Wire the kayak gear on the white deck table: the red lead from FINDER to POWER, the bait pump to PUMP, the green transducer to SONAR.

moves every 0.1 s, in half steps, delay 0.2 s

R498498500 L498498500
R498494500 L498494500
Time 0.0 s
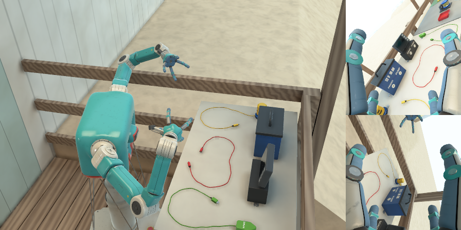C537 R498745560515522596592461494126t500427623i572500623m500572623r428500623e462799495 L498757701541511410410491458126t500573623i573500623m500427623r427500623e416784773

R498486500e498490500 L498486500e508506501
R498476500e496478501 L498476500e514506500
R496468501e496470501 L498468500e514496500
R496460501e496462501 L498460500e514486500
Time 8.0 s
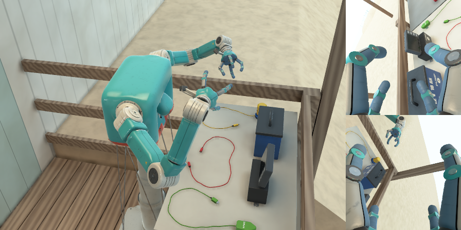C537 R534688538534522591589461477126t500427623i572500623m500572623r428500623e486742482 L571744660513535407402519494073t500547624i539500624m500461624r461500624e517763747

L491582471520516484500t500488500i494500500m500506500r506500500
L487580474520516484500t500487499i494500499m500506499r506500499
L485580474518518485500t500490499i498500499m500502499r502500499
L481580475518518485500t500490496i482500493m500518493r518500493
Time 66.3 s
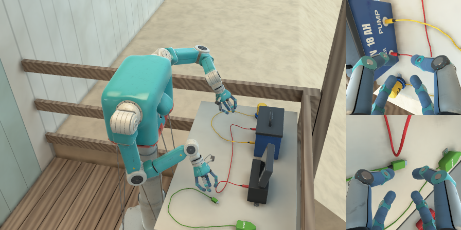C537 R535829545540583461492460409040t500473623i527500624m500526623r473500623e447812554 L570800656545588483416534458035t500524623i524500623m500476623r476500623e534754736

hold
R509518492500498500500
R518538485
R523544480
R521540480500500498500
R518534485e505500483
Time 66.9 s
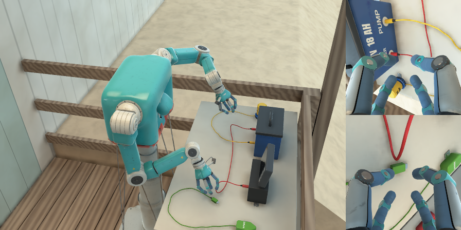C537 R537834544540583461493460409040t500473623i527500624m500526623r473500623e448812553 L570800656545588483416534458035t500524623i524500623m500476623r476500623e534754736

R512526488
R506520491
R503514495
R502506498
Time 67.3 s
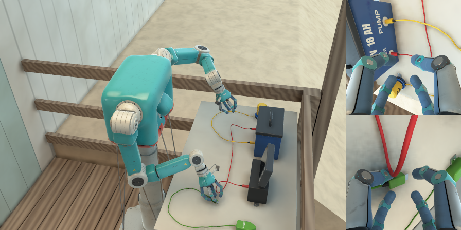C537 R542842540541582461492460409040t500473623i527500624m500526623r473500623e449812550 L570800656545588483416534458035t500524623i524500623m500476623r476500623e534754736

hold
R500502498i500500499
Rr499500500
Rt500502501i495500500m500495500r504500501
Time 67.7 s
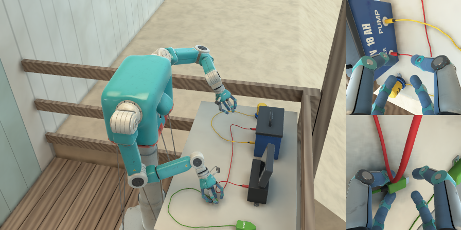C537 R542843539541582461492460408038t500475623i527500624m500526623r474500623e449812549 L570800656545588483416534458035t500524623i524500623m500476623r476500623e534754736

R500504498t500511501i488500500m500487500r511500500
Rr512500500
Rt500504500i495500499m500495499r505500499
Rt500512491i481500488m500481487r522500487
Rt500526480i466500471m500466470r538500468
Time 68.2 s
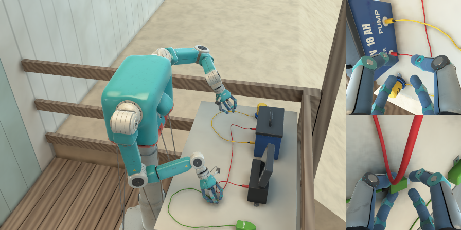C537 R542844539541582461492460408022t500482624i518500624m500518624r480500624e449812549 L570800656545588483416534458035t500524623i524500623m500476623r476500623e534754736

Rt500533470i462500458m500462458r544500452
R498500500t500530475i474500474m500472472r542500459
Rt500524482i480500483m500478482r538500467
Rt500521485i483500487m500481486r535500472
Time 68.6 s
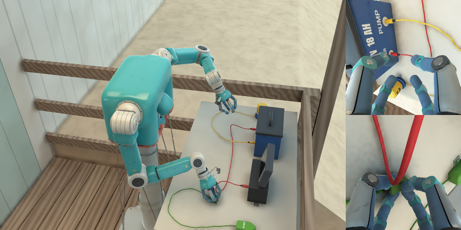C537 R542844539541582461492460409007t500484621i504500614m500505615r482500622e449812549 L570800656545588483416534458035t500524623i524500623m500476623r476500623e534754736

R498498500t500524483i479500483m500478482r538500467
R498494500t500527479i476500478m500474477r541500460
R498488500t500530475i473500473m500472471r543500454
R500476502t500526481i477500480m500476479r540500463
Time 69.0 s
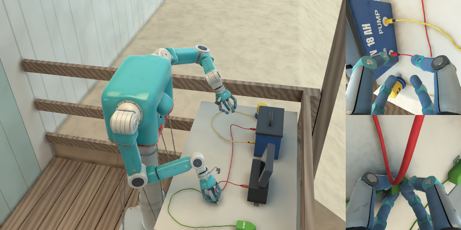C537 R542844539541582461492460409007t500484621i504500614m500505615r482500622e449812549 L570800656545588483416534458035t500524623i524500623m500476623r476500623e534754736

R500468502t500521486i483500487m500481486r535500472
R500466500
R500470500
R498482500
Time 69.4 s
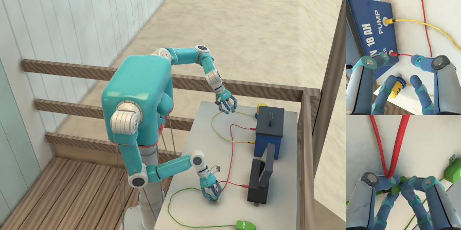C537 R542840539541582461493460409007t500484621i504500615m500505615r482500622e450812550 L570800656545588483416534458035t500524623i524500623m500476623r476500623e534754736

hold
hold
hold
R501478504500498500500m500481485r536501471
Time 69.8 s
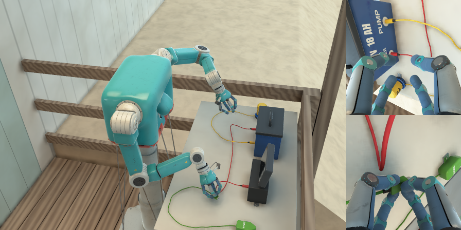C537 R542836539541582461492460409007t500484621i504500615m500505615r482500623e451811550 L570800656545588483416534458035t500524623i524500623m500476623r476500623e534754736

R504456511
R513442528500492500500e529498505
R521440547500486500500e538496508
R529450562498480498500e541494513
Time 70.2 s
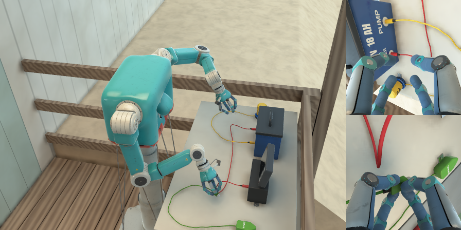C537 R543830541541582461494460409007t500484621i504500615m500505615r482500623e452811551 L570800656545588483416534458035t500524623i524500623m500476623r476500623e534754736

R537464573498474498500e539492515
R540482574500472498500e535490514
R544492576500472498500e533490514
R549504572500472498500e535490512
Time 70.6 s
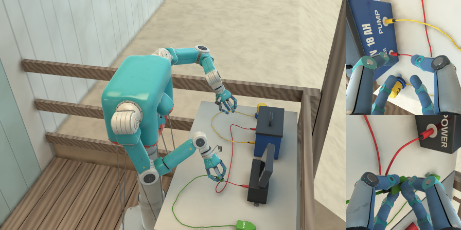C537 R550821556548581468509459409007t500484621i504500615m500505615r482500623e461810553 L570800656545588483416534458035t500524623i524500623m500476623r476500623e534754736

R553512568500472498500t500521487r536501470
R558524561500472498500
R560532554502474498500r536501470
R557536537502480498500t500524484i479500482m500477481r539501465
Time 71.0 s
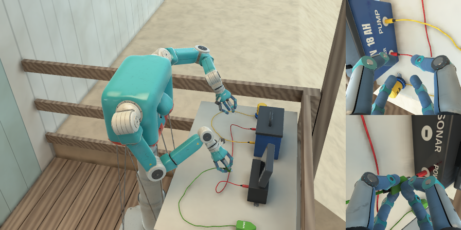C537 R562823571555581478528458414008t500484621i504500615m500505615r482500622e469807556 L570800656545588483416534458035t500524623i524500623m500476623r476500623e534754736

R550536520502490498500t500527480i476500477m500474476r542501459
R538530508500496498500t500530476i473500472m500472470r543501452
R522518500m500472471r543501452
R510508498t500528479i475500476m500473475r542501457
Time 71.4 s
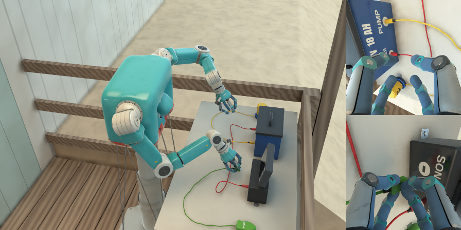C537 R574832578558580485537457417007t500484621i504500615m500505615r482500622e477804557 L570800656545588483416534458035t500524623i524500623m500476623r476500623e534754736

R502500500502500500500t500523485i480500483m500478482r538501466
Rt500520487i483500486m500481485r536502470
Rr536502469
Rr536502469
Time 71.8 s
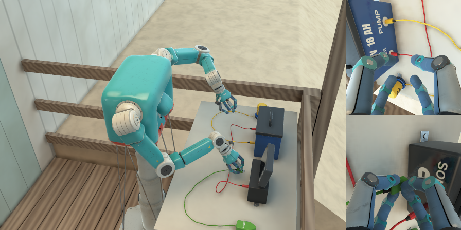C537 R577834578558580485537458418007t500484621i504500615m500505615r482500622e479803557 L570800656545588483416534458035t500524623i524500623m500476623r476500623e534754736

Rr536502469
Rr536502469
R496498499r536502469
Rr536502469
Rr536502469
R500496500r536502469
Rr536502469
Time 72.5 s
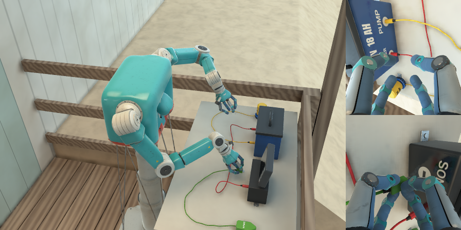C537 R576834578558580485537458417008t500484621i504500615m500505615r482500622e479803557 L570800656545588483416534458035t500524623i524500623m500476623r476500623e534754736

R502498500498500500500r536502469
R506498499496498501500r536502469e512496490
R508496499496498501500r536502469e516494485
R509496496496500501500r536502469e514494489
R510496498496498501500t499520488r536502469e513494496
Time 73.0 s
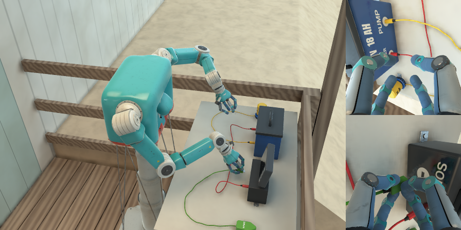C537 R577834578558580484538456419008t500484621i504500615m500505615r482500622e480803556 L570800656545588483416534458035t500524623i524500623m500476623r476500623e534754736

R510496498496498499500r536502469e510494498
R510496498496498499500r536502469
R508496499496498501500r536502468
R510496498496500501500r536502468
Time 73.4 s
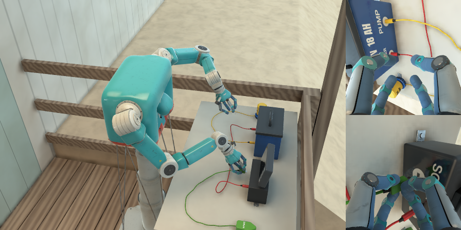C537 R580833577558579482539453420008t500484621i504500615m500505615r482500622e483801555 L570799656545588483416534458035t500524623i524500623m500476623r476500623e534754736

R510498498496500501500r536502468
R510496498496498501500r536502469
R508496497r536502468
R508498499r536502468
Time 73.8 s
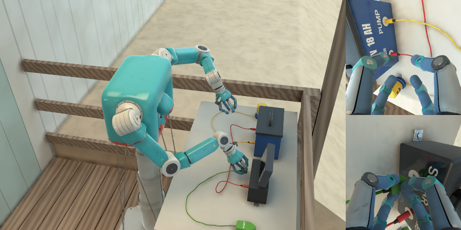C537 R582833576558579480539451422008t500484621i505500615m500505615r482500622e486800555 L570800656545588483416534458035t500524623i524500623m500476623r476500623e534754736

R510498498r536502468
R510496498r536502468
R509496496t499521486i481500485m500480484r537502467
R513496496t499525483i478500480m500476479r540502461
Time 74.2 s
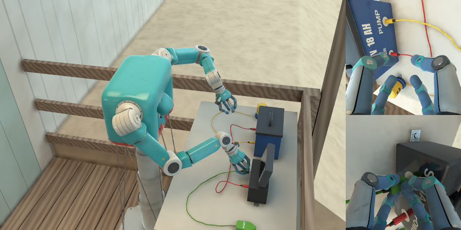C537 R584833576558579480540451423008t500484621i505500615m500505615r482500622e488799555 L570800656545588483416534458035t500524623i524500623m500476623r476500623e534754736

R516498497t499528479i475500475m500473474r542502455
R518496497t499530477i473500472m500472471r543501451
R521496494t499529477r543501451
R523496494t499529478i473500473r543502452
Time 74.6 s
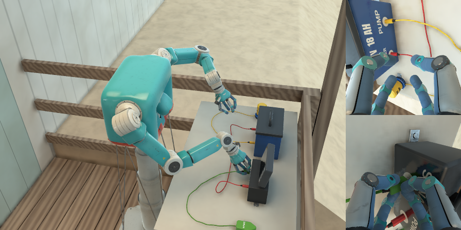C537 R585833575557580480540451423008t500484621i504500615m500505615r482500622e489798555 L569799656545588483416534458035t500524623i524500623m500476623r476500623e534754736

R525498493t500531475r543500456
R502500500500500500500
R502498500500498498500
hold
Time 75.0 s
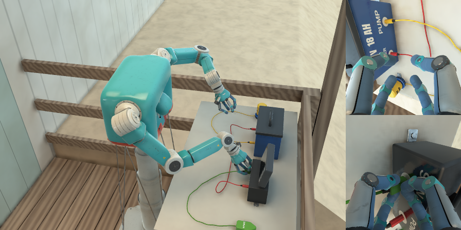C537 R586833575557579479540451422007t500484621i504500615m500505615r482500622e490797556 L569799656545588482416535458035t500524623i524500623m500476623r476500623e534754736

hold
hold
hold
hold
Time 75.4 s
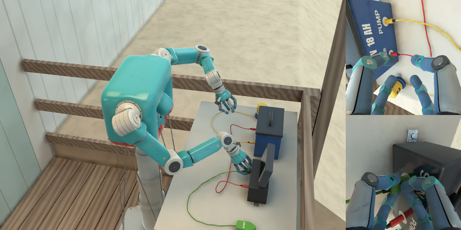C537 R586833575558579480540451423007t500484621i504500614m500505615r482500622e489798556 L570800656545588483416534458035t500524623i524500623m500476623r476500623e534754736

hold
R508498497
R511498496498500498500
R515498495
R519498495
R523498494
R504500499500500500500
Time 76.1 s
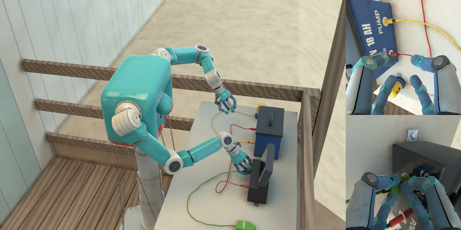C537 R586833575558579479540450423007t500484621i504500614m500504615r482500622e490797556 L569799656545588483416534458035t500524623i524500623m500476623r476500623e534754736

R502498500
hold
hold
hold
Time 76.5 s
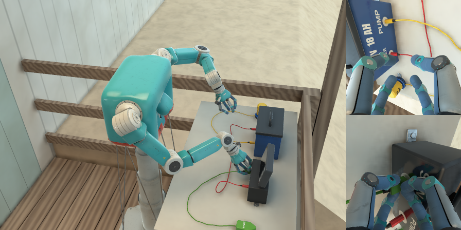C537 R586833575558579478539450423007t500484621i504500614m500504615r482500622e489798556 L570800656545588483416534458035t500524623i524500623m500476623r476500623e534754736

hold
R504498497500498500500
R508498497
R511498496
R515498495
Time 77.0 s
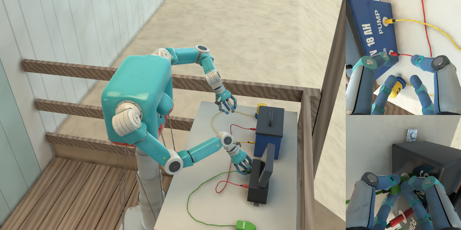C537 R586833575558578479539450423007t500484621i504500614m500504615r482500622e489798556 L570800656545588483416534458035t500524623i524500623m500476623r476500623e534754736

R519498495
R523498494500498500500
R504500499500500500500
hold
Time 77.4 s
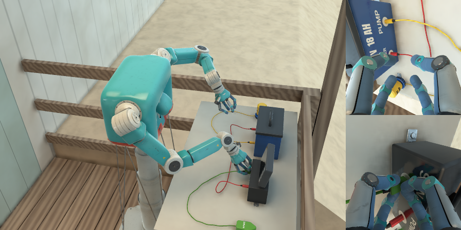C537 R586833575558579479539450423007t500484621i504500614m500504615r482500622e490797556 L569799656545588482416535458035t500524623i524500623m500476623r476500623e534754736

hold
R504498497
hold
hold
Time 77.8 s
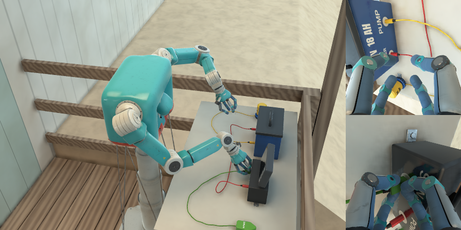C537 R586833575558578478539450422007t500484621i504500614m500504615r482500622e489798556 L570800656545588483416534458035t500524623i524500623m500476623r476500623e534754736

R504498497500498500500t500528478i475500477m500474476r542500460
R502498498t500524483i480500484m500479483r537500469
R500498498t500519488i487500491m500485490r531500478
R498498498t500513493i494500497m500492496r524500486
R496498499t500507497i501500502m500500501r515500492
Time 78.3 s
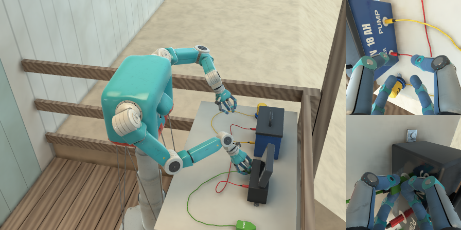C537 R586833575558578479539450423007t500484621i504500615m500504615r482500622e489798556 L570800656545588483416534458035t500524623i524500623m500476623r476500623e534754736

R494498499t500503499i507500504m500506503r509500496
R490498502t500501500i509500505m500508504r505500498
R488498502t500501499i509500504r504500498
R486498502t500501499r503500498
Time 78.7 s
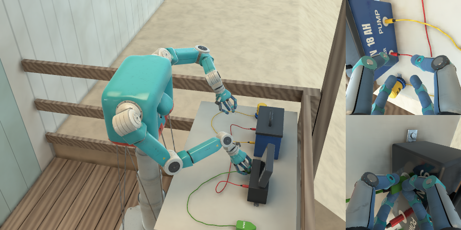C537 R586833575558578479539450423010t500483622i507500617m500507617r481500623e489798556 L570800656545588483416534458035t500524623i524500623m500476623r476500623e534754736

Rt500501499i503500501m501503501
Ri503500501m500504501
Rr502500499
Ri503500501m500503501
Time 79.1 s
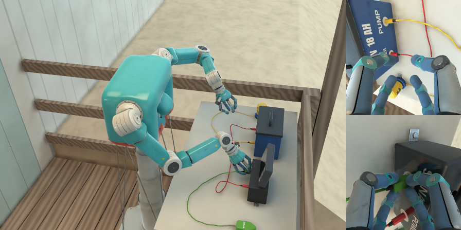C537 R585833576558578479539450423018t500481622i515500620m500513620r480500623e488799556 L570800656545588483416534458035t500524623i524500623m500476623r476500623e534754736

Rt500505498i496500499m500496499r508500497
R496498501t500518490i478500487m500479487r526500485
R498498500t500529479i465500470m500465470r540500467
Rt500533472i465500464m500466464r543500456
Rt500529476i472500473m500477477r541500461
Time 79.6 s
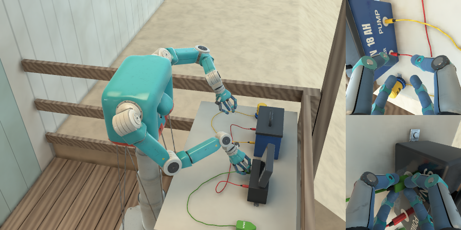C537 R584833576558579479540450423008t500483621i509500617m500504615r481500622e488799556 L570800656545588483416534458035t500524623i524500623m500476623r476500623e534754736

Rt500524483i477500484m500484486r537500471
R500496500t500522485i480500486m500486489r534500474
R504498499
R508498497m500486488
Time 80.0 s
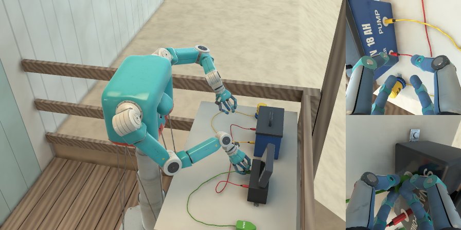C537 R584833576558579479540450423003t500484621i507500615m500501613r482500622e488799556 L570800656545588483416534458035t500524623i524500623m500476623r476500623e534754736

R511498496t500525482i476500481m500482484r538500468
R515498495t500528478i473500476m500479479r541500462
R517498495t500531474i470500471m500476474r543500456
R519498495i470500472
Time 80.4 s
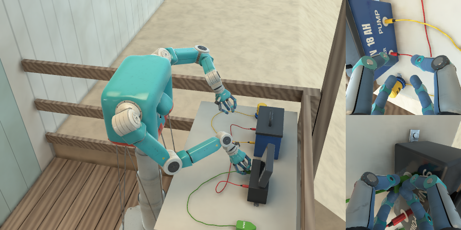C537 R585833576558579479540451423003t500484621i507500615m500501613r482500622e488798556 L569799656545588483416534458035t500524623i524500623m500476623r476500623e534754736

R519498493500498498500t500530475
hold
hold
R511498494
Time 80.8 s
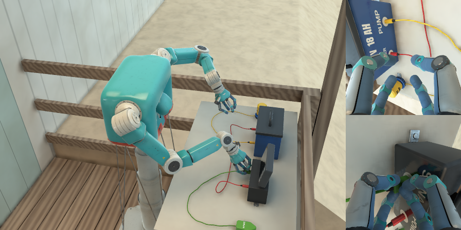C537 R585833576557580479541451423003t500484620i507500615m500501613r482500622e489798556 L569799656545588482416535458035t500524623i524500623m500476623r476500623e534754736

R506498497
R500498498
R496498499
hold
